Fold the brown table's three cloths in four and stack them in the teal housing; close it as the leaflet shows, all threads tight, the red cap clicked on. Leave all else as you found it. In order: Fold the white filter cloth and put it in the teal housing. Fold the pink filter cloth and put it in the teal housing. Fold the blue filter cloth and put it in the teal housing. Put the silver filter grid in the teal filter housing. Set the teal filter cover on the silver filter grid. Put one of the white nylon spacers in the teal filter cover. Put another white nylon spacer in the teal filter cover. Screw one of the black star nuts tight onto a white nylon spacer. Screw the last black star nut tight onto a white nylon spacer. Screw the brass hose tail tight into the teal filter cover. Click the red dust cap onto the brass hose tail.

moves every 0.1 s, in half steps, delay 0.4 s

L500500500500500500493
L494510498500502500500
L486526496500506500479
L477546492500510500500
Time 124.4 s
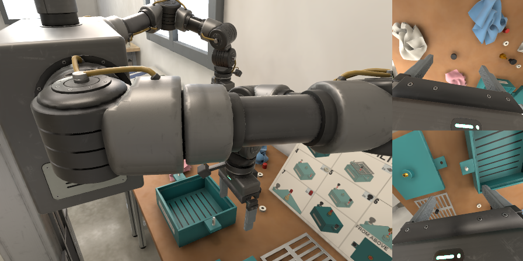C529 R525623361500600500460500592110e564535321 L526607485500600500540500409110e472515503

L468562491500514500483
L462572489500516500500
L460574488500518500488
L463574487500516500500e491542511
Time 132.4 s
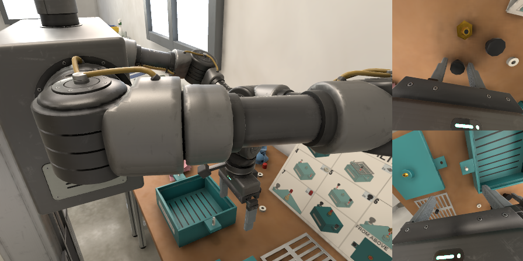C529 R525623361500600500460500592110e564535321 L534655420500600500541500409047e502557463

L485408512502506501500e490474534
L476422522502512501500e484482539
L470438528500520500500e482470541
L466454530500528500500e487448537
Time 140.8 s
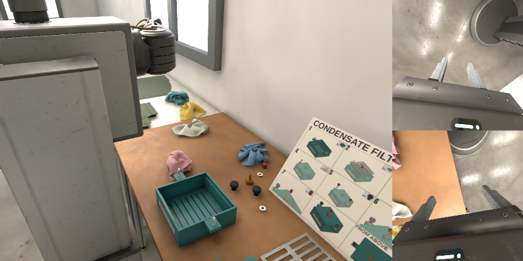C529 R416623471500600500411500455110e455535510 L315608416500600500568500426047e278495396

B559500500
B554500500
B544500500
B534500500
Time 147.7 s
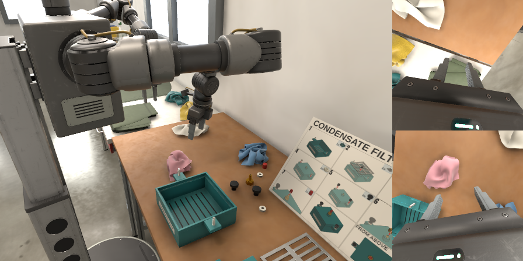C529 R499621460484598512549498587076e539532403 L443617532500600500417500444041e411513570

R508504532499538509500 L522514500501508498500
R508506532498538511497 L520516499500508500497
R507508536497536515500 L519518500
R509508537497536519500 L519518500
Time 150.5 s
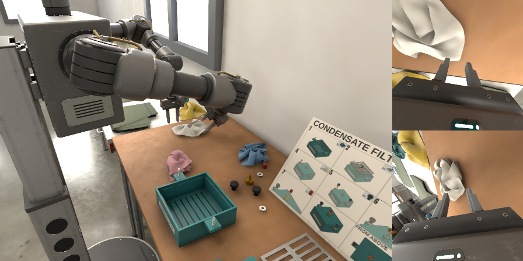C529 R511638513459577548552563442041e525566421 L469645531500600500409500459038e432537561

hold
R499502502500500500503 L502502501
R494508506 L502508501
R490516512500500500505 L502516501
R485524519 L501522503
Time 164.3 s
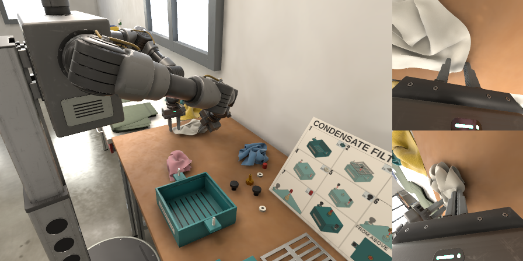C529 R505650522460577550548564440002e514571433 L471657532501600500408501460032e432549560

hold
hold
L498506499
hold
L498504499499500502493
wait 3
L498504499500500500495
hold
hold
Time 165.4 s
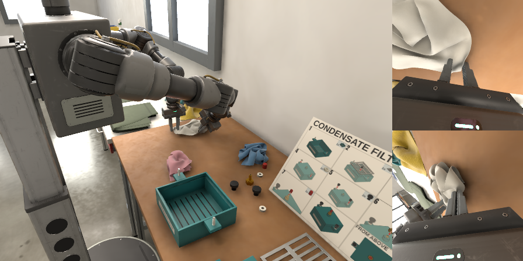C529 R505650522460577550548564440002e514572433 L471657532500600500408500460025e432549560

L498506499499500502500
L498506499499500502494
L498504499
hold
hold
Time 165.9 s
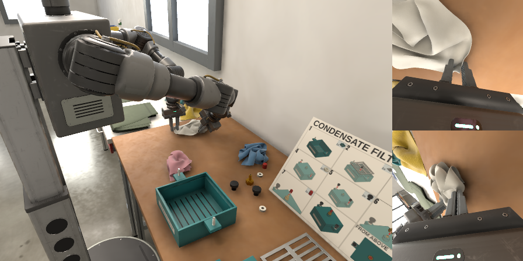C529 R505650522460577550548564440002e514571433 L471657532501600501408501460020e432549560

L497504501499500502496
hold
hold
hold
L497506501500500500496
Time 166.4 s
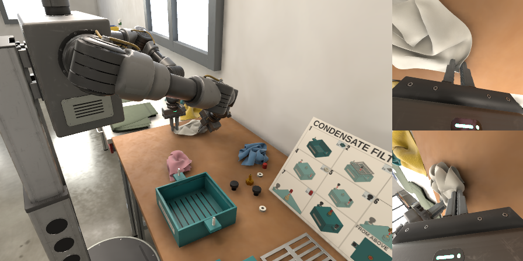C529 R505650522460577550548564440002e514572433 L471657532500600500408501460014e432549560

hold
hold
L498504499
hold
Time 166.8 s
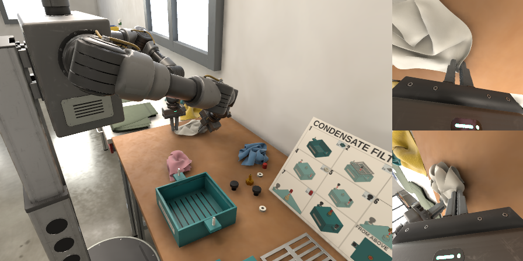C529 R505650522460577550548564440002e514571433 L471657532500600500408500460008e432549560

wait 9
L497506501
hold
L496504499
hold
L498504499
hold
hold
hold
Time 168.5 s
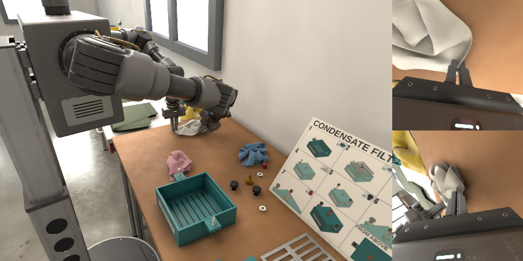C529 R505650522460577550548564440002e514571433 L471657532501600500408501460008e432549560

L498506499
hold
L498504499
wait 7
L498506499
hold
L498504499
hold
hold
hold
hold
hold
hold
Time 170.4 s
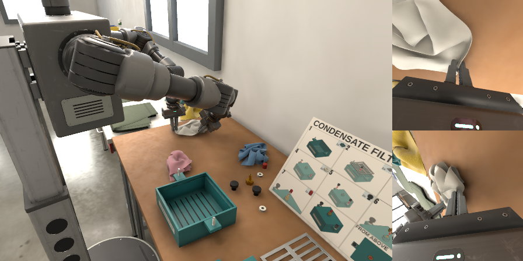C529 R505650522460577550548564440002e514572433 L471657532501600500408501460008e432549560

hold
hold
L498506499
hold
L498504499
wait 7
L498506499
hold
L498504499
hold
hold
R502488497497502501500 L498490499
R503474492492506502500 L498474499499498502500
R502460487489512502500 L500458500
R499460483486516503500 L500454500
R499464483486520503500 L500458500
R500470486483522503500 L500468500
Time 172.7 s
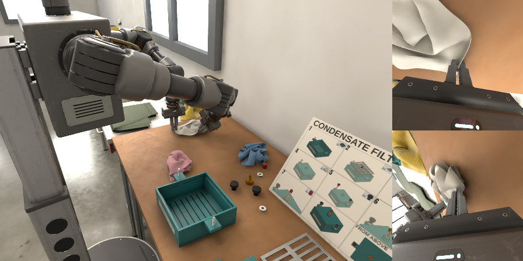C529 R505649522460577550547564439002e515571433 L470656532500600500408500460008e431549560

R499474487481524504500 L502470501
R499472487481526504500 L502470501
R498472484481526504500 L500466500
R498468484481526504500 L501464498
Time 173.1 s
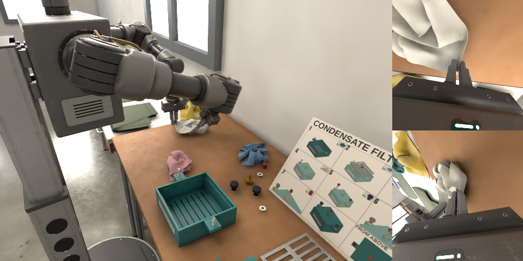C529 R505641519465581547538558428002e519568428 L470647532500600500409500459008e430543562

R497466483481526504500 L501462498
R495466482481526504500 L501462498e502466501
R496466481481526504500 L501460498e499466502
R496466481481526504500 L503460499
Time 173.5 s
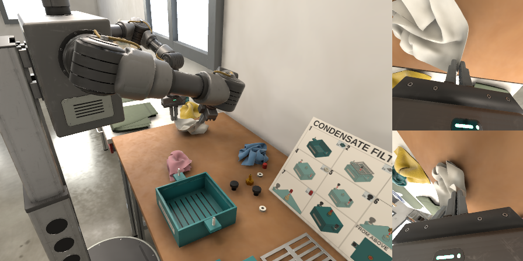C529 R505636516470586541523549416002e521566427 L471641532500600500409500459008e430539562

R496464481481526504500e505466511 L500460500499500502500
R493466481481526504500e506460509 L502460501
R493464481483526503500e509452511 L502460501
R492464480484528502500e509452508 L500460500
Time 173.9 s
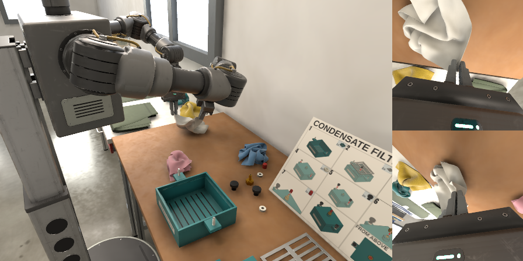C529 R504629513475590535505537407002e523562428 L471633532500600500409500459008e430533563

R493462478486528500500e509456501 L500460500500500500495
R493464478488528499500e509458501 L501462498
R494478487493518500500e506472499 L501476498
hold
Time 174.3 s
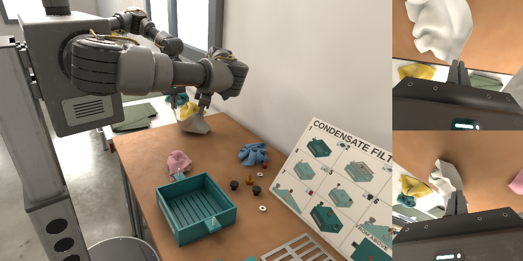C529 R503622509479594528487526404002e524554430 L471625532499600499409499459004e429528563

R500500500
R502500501
R500500500 L500500500
hold
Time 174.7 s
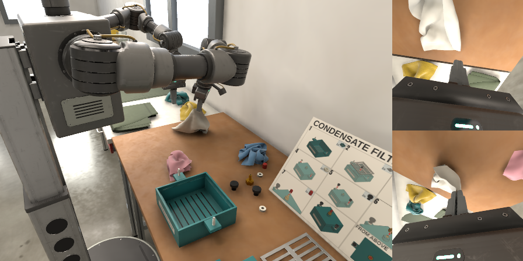C529 R502616505483595525472520406002e526547430 L471619532500600499409499459000e427523564

hold
hold
hold
hold
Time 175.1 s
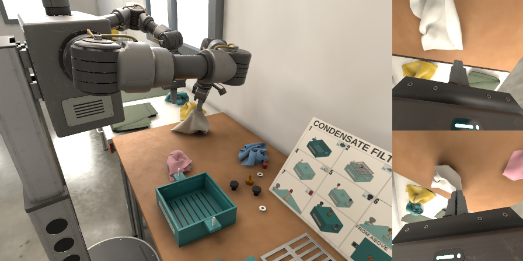C529 R502616506483595525472519406002e526546430 L471619532499600499409499459000e427523564

R498488496497506501500e502482501 L500498500492500497510
R498472492494514498500e502460504 L500494500486500493511
R499454487489522498500e501444510 L498492503479500488500
R497446483487526498500e499434512 L496490502473500487513
R497442483485528497500e494426513 L496490502470500487500
R498440482485528497500e488424514 L499488502470500487507
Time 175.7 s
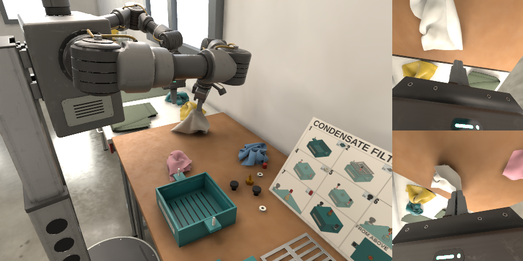C529 R502616505483595524471519406002e526545430 L472619532500600498409499459000e427523564

R499440480484528499500e485420512 L502488501469500485500
R499440480486528500500e483414508 L502488501469500485507
R496440481487526498500e481418507 L500488500468500486500
R494440479487526498500e478418505 L500486500468500486504
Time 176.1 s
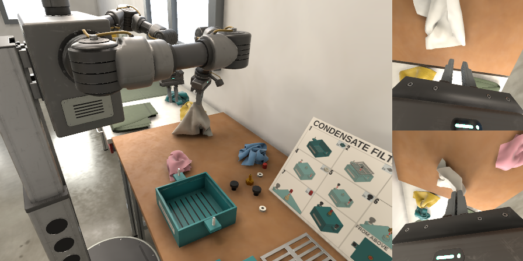C529 R502606503488597519456512411002e526533432 L471617532508598481409499459019e415525571

R494444479489526498500e478424500 L500488500468500486500
R496446481491526499500e480432494 L501490498468500486505
R495448482494524498500e482438491 L504488498471500486500
R496448481494524498500e481438490 L502490497470498487504
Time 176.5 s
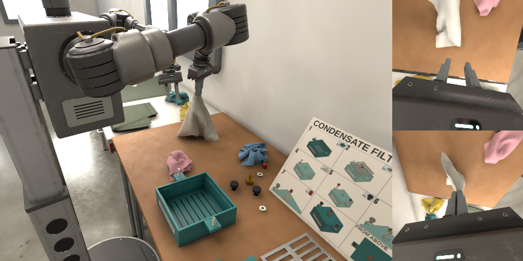C529 R501594499493599512440505420002e522517433 L471615532517591461408500460033e403530575

R494448479494522498500e479438488 L504488498468500486500
R493446481494524498500e477440487 L502488497468500486504
R493448481495524497500e476442486 L502488497469500485500
R494448479495524497500e474442485 L504488498470498487503
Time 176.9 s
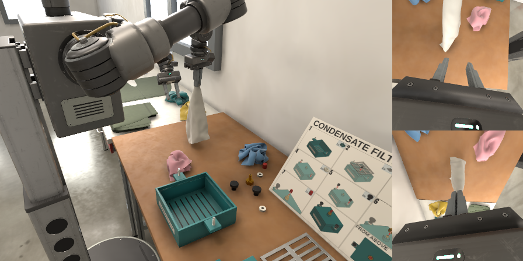C529 R500583495495600507426501432002e519503432 L471613532525578443408500460042e395535578

R494452479494522498500e471444486 L503488499472500488500
R495456482496518499500e473450487 L501490498474500488500
R495466485497514498500e481464490 L501492498479500488500
R497476491498510499500e487480494 L500496500486500493500
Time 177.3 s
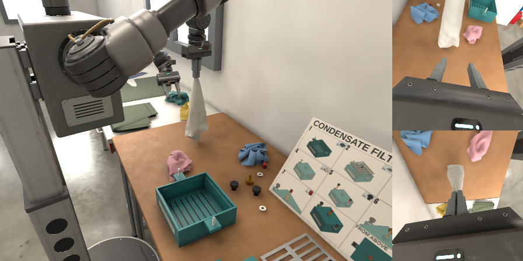C529 R499572491498600504416500445002e514490430 L472610532531562428408500460050e389541578

R499486494497506501500 L500498500492500497500
R501494498 L503498499496500499503
L503498499
L501500498500500500500
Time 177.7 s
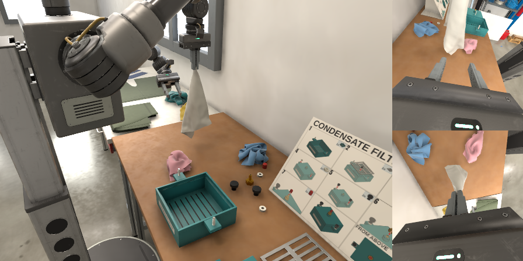C529 R498564488500600501410500457002e509481427 L472608532536546419408500460053e387546578

hold
R498500499
hold
hold
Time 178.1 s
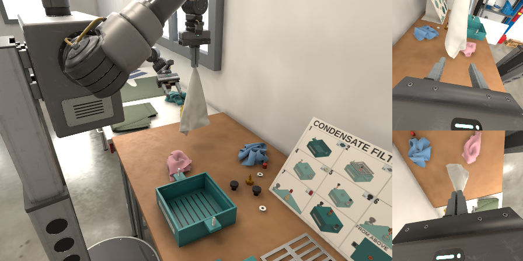C529 R498562487500600500409500459002e508480427 L473608532536542417408500460056e387548578

hold
hold
hold
hold
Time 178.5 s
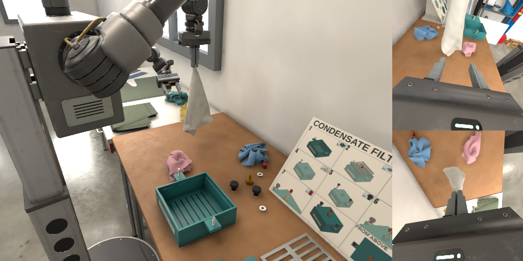C529 R498562487500600500409500459002e508480427 L473608531536542417408500460056e387548578

hold
hold
hold
hold
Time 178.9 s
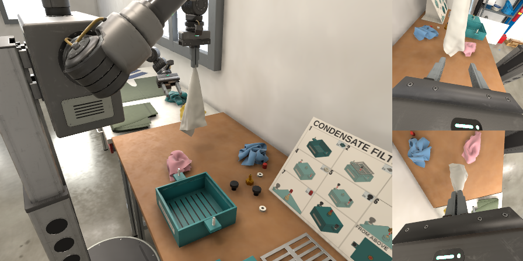C529 R498562487500600500409500459002e508480427 L473608532536542417408500460056e387548578

hold
hold
hold
hold
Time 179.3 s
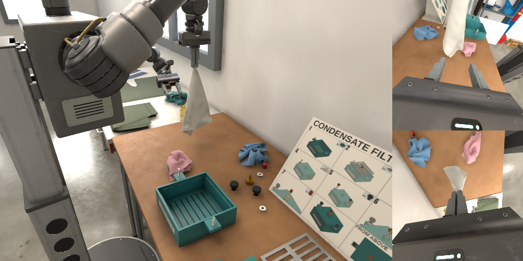C529 R498562487500600500409500459002e508480427 L473608532536542417408500460056e387548578

hold
hold
hold
hold
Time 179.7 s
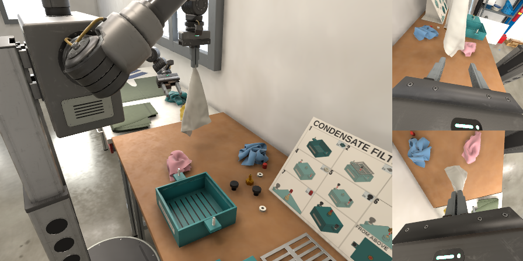C529 R498562487500600500409500459002e508480426 L473608532536542417408500460056e387548578

hold
hold
hold
hold
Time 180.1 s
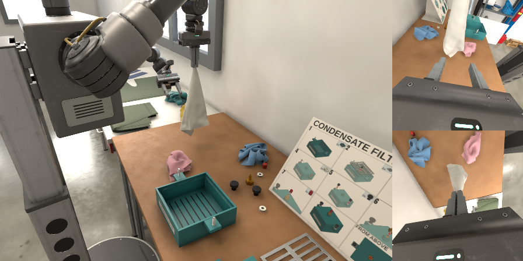C529 R498562487500600500409500459002e508480427 L473608532536542417408500460056e387548578

hold
hold
hold
hold
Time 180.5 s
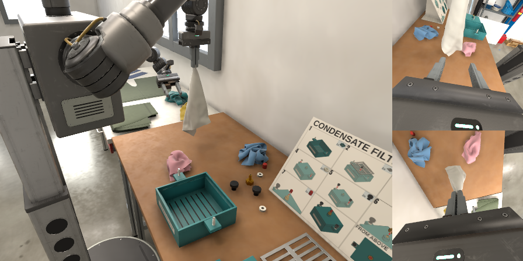C529 R498562487500600500409500459002e508480427 L473608532536542417408500460056e387548578

hold
hold
hold
hold
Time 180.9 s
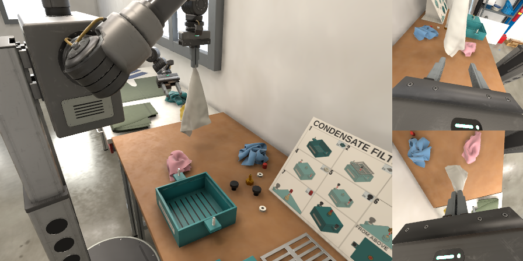C529 R498562487500600500409500459002e508480427 L473608532536542417408500460056e387548578

hold
hold
hold
hold
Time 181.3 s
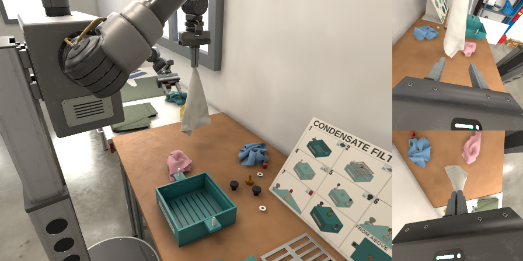C529 R498562487500600500409500459002e508480427 L473608532536542417408500460056e387548578

hold
hold
hold
hold
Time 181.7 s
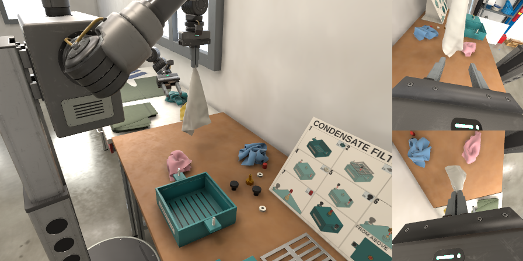C529 R498562487500600500409500459002e508480427 L473608532536542417408500460056e387548578

hold
hold
hold
hold
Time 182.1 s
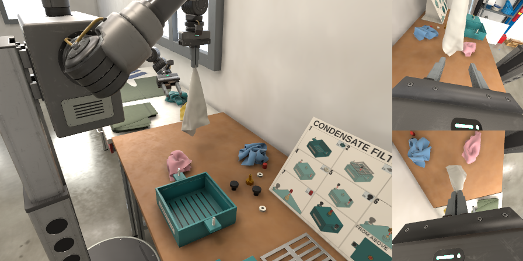C529 R498562487500600500409500459002e508480427 L473608532536542417408500460056e387548578

hold
hold
hold
hold
